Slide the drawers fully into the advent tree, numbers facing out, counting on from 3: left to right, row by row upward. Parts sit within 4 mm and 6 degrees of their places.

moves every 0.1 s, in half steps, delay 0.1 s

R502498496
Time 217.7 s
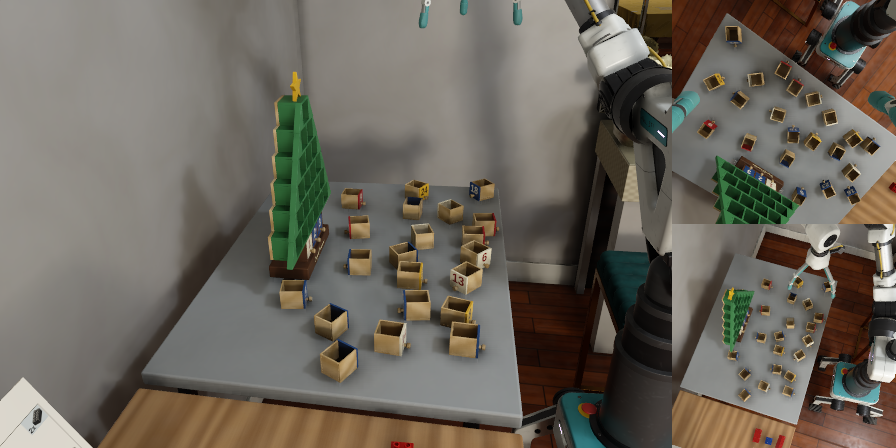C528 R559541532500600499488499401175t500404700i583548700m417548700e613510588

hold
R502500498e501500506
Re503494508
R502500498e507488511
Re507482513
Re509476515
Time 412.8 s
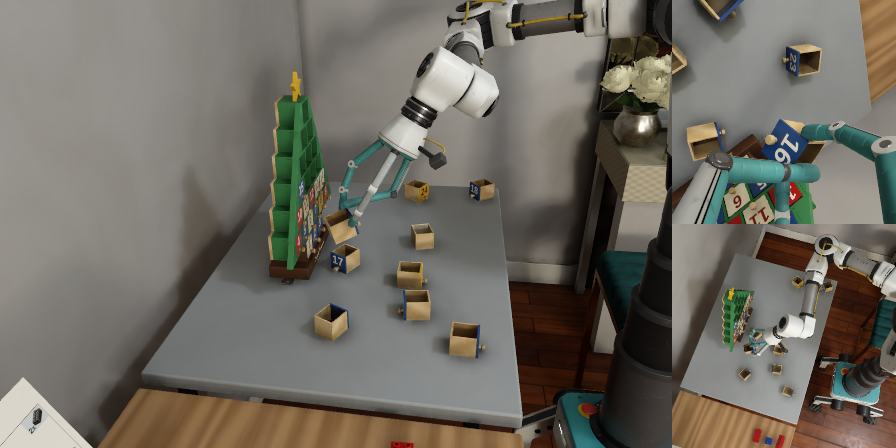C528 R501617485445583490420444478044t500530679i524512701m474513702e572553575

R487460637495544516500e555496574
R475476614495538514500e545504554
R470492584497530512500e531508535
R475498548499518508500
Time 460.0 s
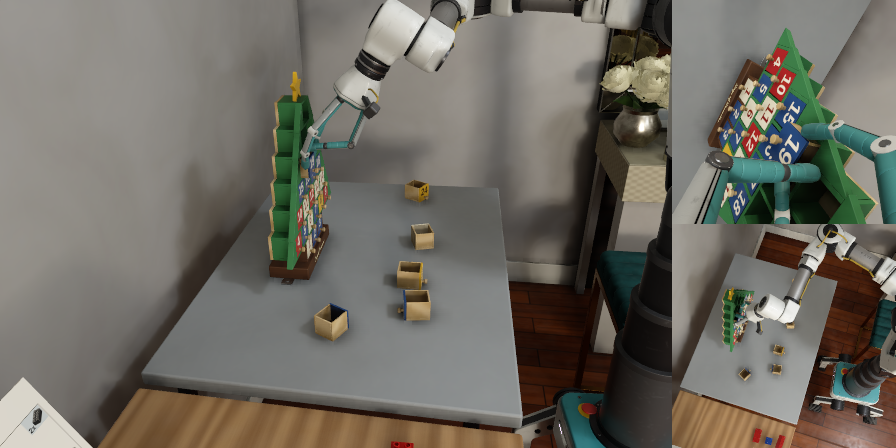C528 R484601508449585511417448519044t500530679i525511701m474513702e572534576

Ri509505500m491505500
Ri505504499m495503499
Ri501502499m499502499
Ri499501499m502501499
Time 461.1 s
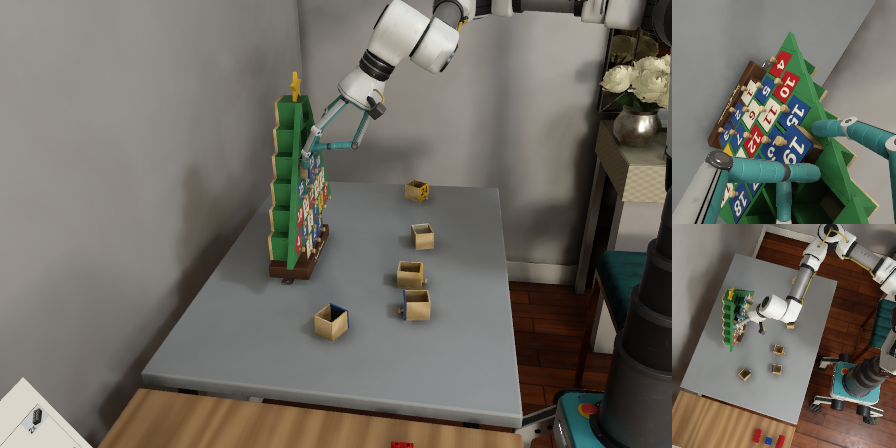C528 R486601507447584508417447514058t500530679i533518700m467519700e573535579

R519502464501466510500
R499506466499472508500e505506507
R484504474
R475500488
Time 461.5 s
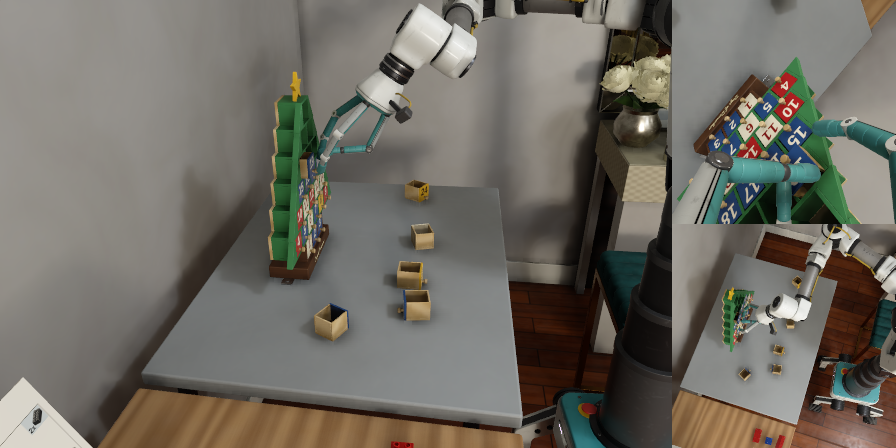C528 R490602502442581498419442497058t500530679i533518700m467519700e576537583

R472500497
R472498501
R476498502
R484496500
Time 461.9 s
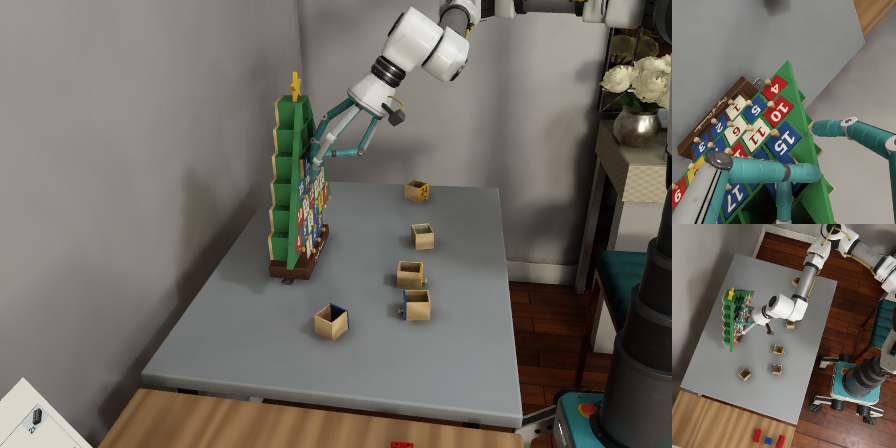C528 R486602501441581496419441495058t500530679i533518700m467519700e575536582

hold
R498496500
Rm499502500
Ri500501499m499503499
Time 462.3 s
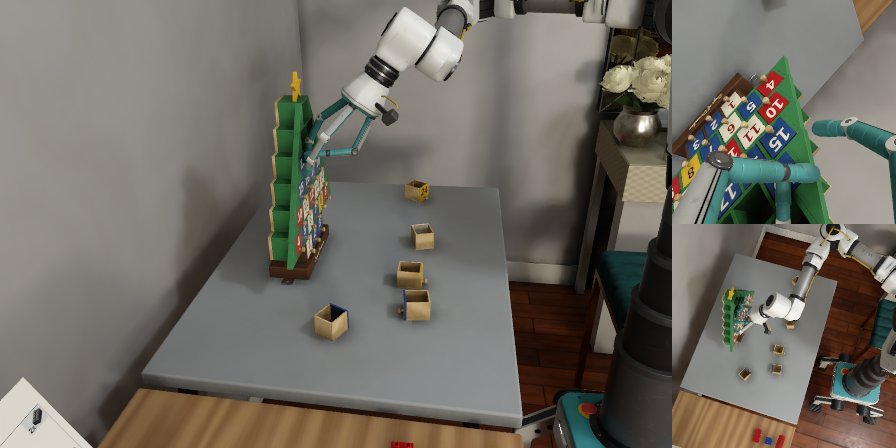C528 R484602501441581496419441495057t500530679i533518700m468518700e575537581

R500498498m498504499
Rm497505500
Rm496506501
R514500499504492496500
R536502505509476491500m498505502
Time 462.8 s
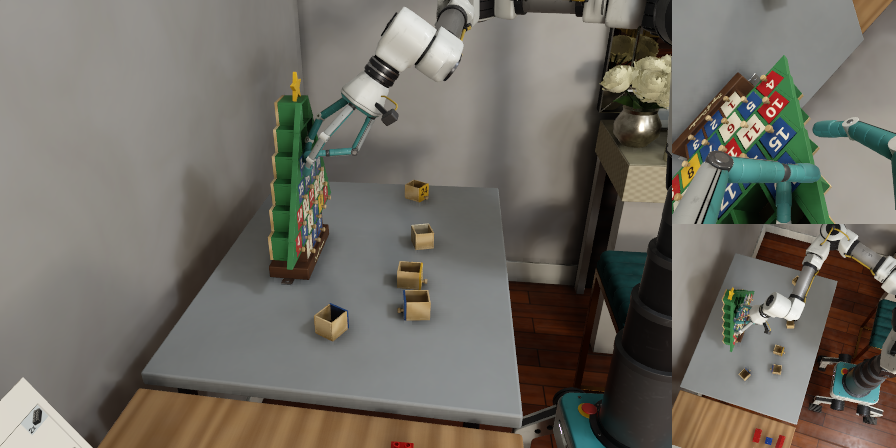C528 R484602501441581496419441495057t500530679i533519699m468518699e575537581

R566514520513456485500
R597532541516436479500m501499501
R615552561516422475500m501496499e584488592
R620564574514414477500m501496499e594490593
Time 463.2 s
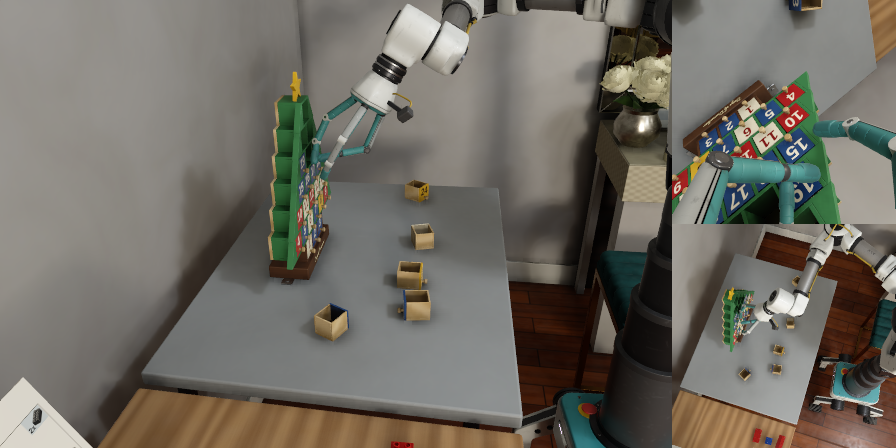C528 R493605504448585490419448475060t500530679i533519699m466523700e580535588

R615572581510410479500e594500585
R611578583506408482500e597510579
R605586584501406486500e590522567
R600588586495406489500e587524558
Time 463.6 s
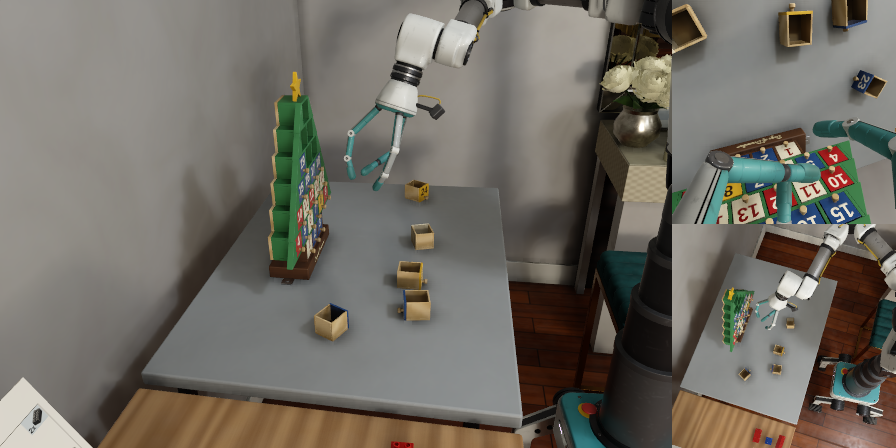C528 R513617516468591475436460434058t500530679i533519699m467519700e595535603

R594596585491406493500
R588602585486406499500
R576600571484414500500
R557590554484428502500
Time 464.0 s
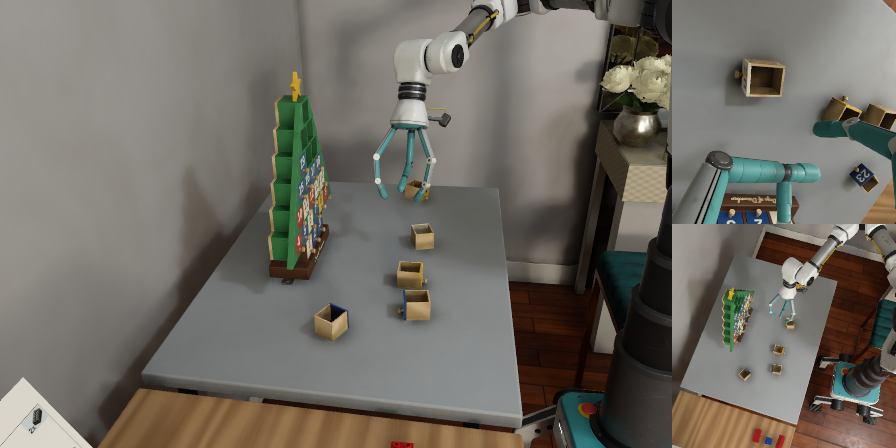C528 R530633530490591459476458412058t500530679i533519699m467519700e608540611

R535566531486448503500
R519538514492470503500
hold
hold
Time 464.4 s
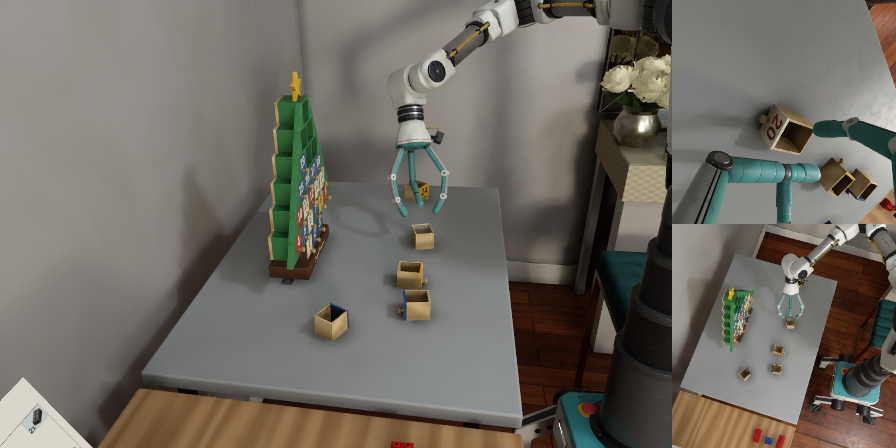C528 R538646537504586450507450414058t500530679i533519699m467519700e611546612

hold
hold
R502522498500498500500
R502544498e485516491
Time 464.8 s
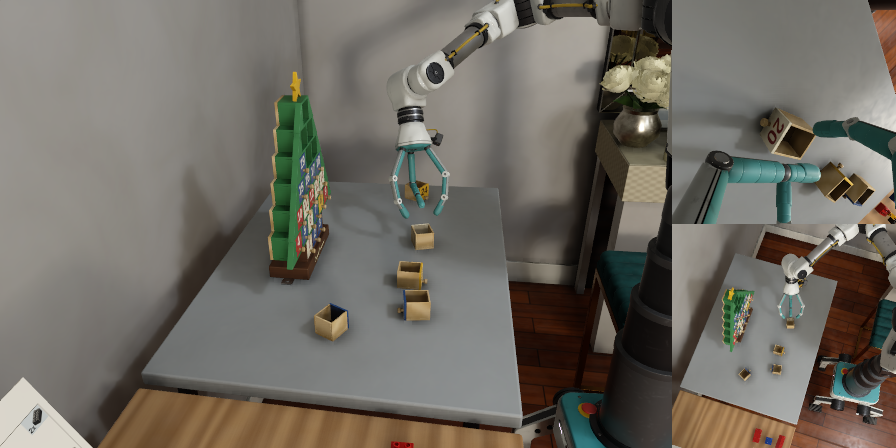C528 R539646537504587450508450414058t500530679i533519699m467519700e610546612

R502554498
R500546498
R500528498
hold
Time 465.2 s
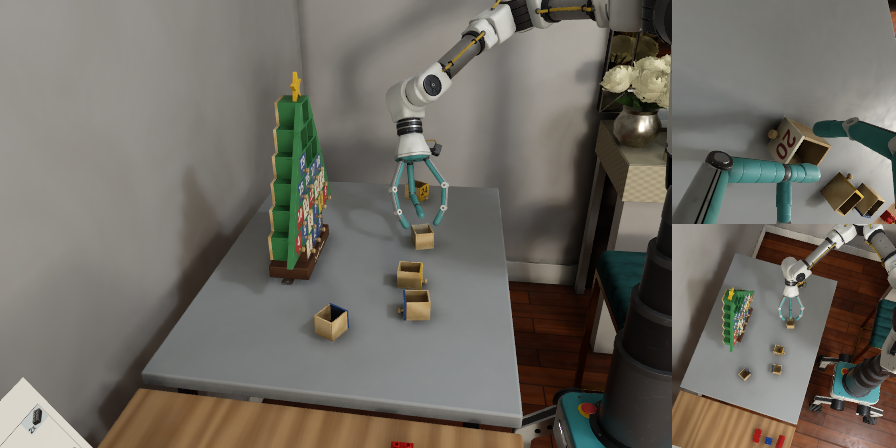C528 R539654537505586450509450414058t500530679i533519699m467519700e608549610

hold
hold
hold
Ri494497501m506496501
hold
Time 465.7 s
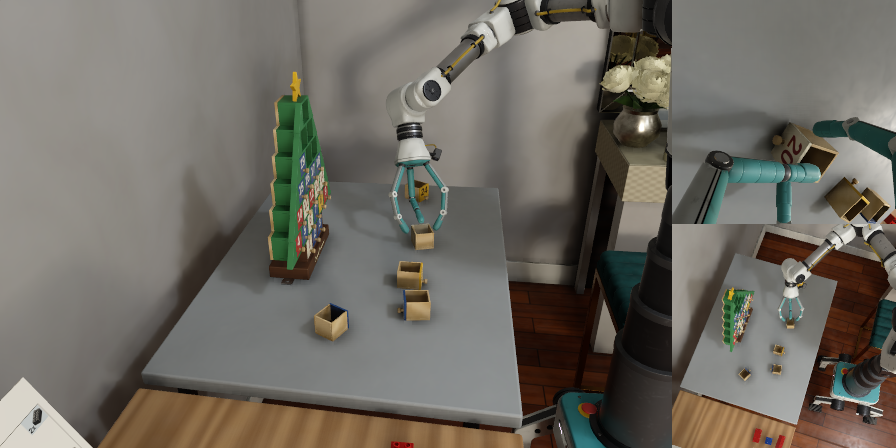C528 R539655537505586450509450414056t500530679i532518699m468518700e608549610

Ri494496501m507496501
Ri493496500m508496500
Ri493496500m508496500
Ri492496500m509495499
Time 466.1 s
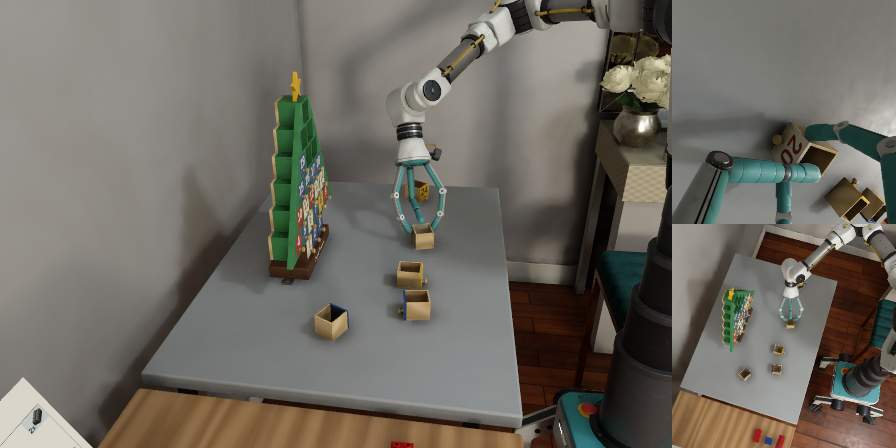C528 R539655537505586450509450414046t500530679i526514701m475514701e608549610

Ri491496499m509496498
Ri491497499
hold
Rm509499499
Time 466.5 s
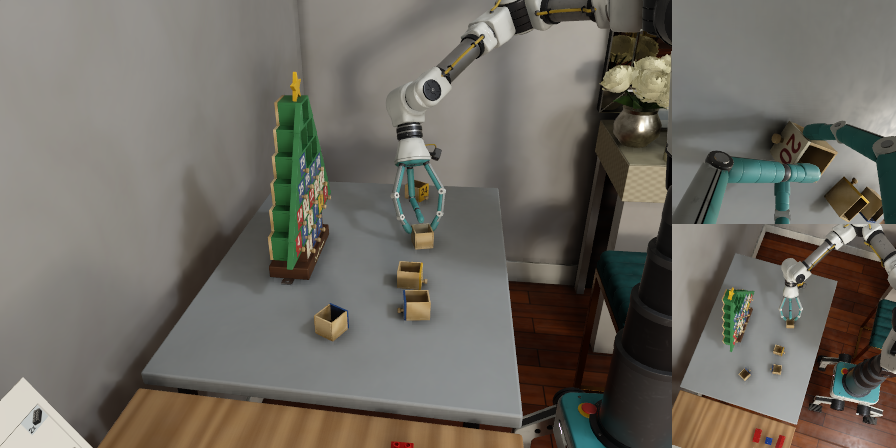C528 R539655537505586450509450414044t500530679i526513701m476512701e608549610

hold
hold
R502478498
R502456496502502500500
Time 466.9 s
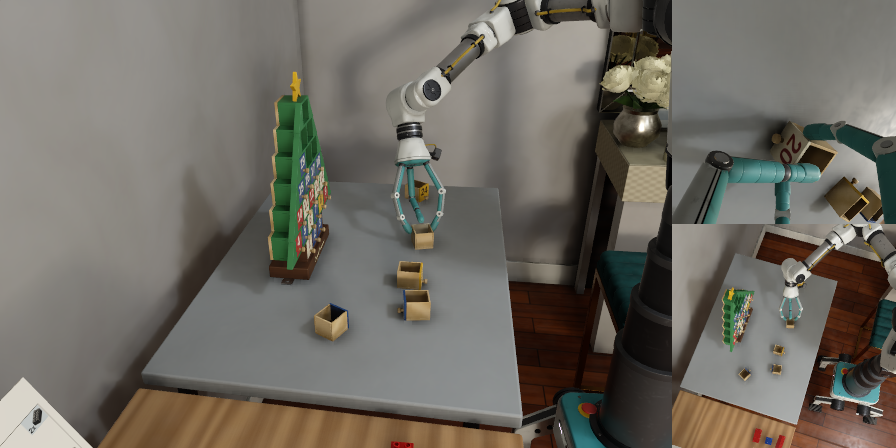C528 R539655537505586450509450414045t500530679i526513702m475512702e608549610

R501436494506514499500
R499428488512530497500
R488414477516552498500e525454516
R477400468518570500500
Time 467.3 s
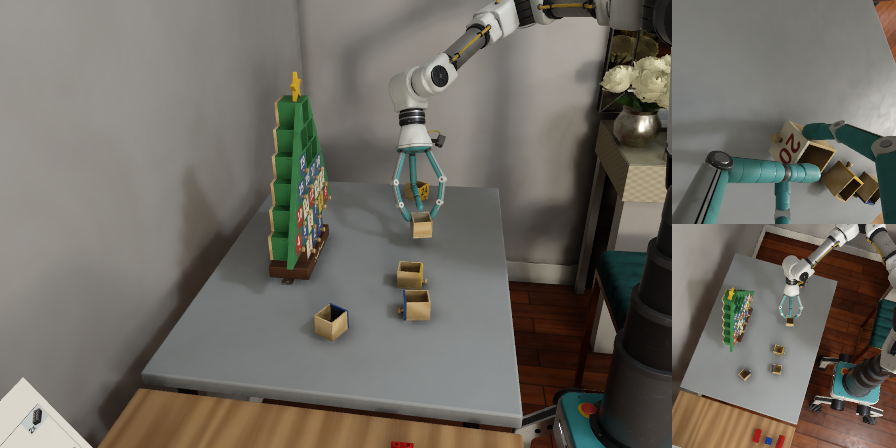C528 R538646536501588453500453412044t500530679i526512702m476512702e610546612

R466392457518580502500
R458392452516586505500
R451396447511588507500
R445400447507590511500
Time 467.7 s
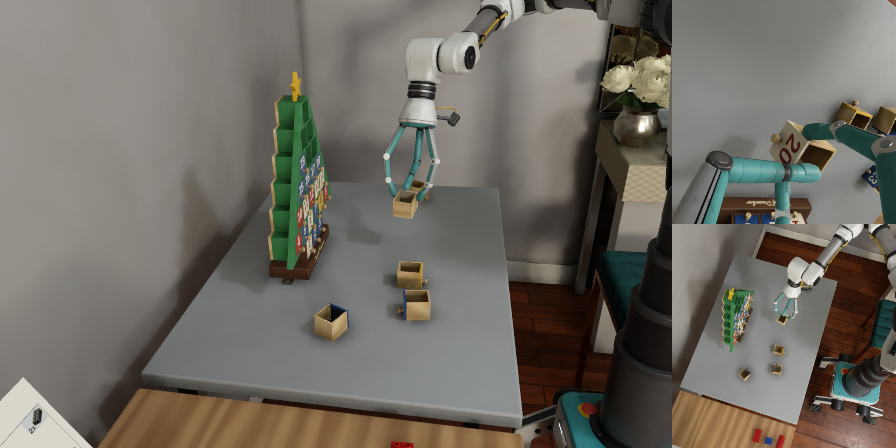C528 R531629531482593467461463416044t500530679i526512702m476512702e612538613

R439402444500588516500
R437408446496588520500e445484467
R433412447492588523500
R426416449488586525500
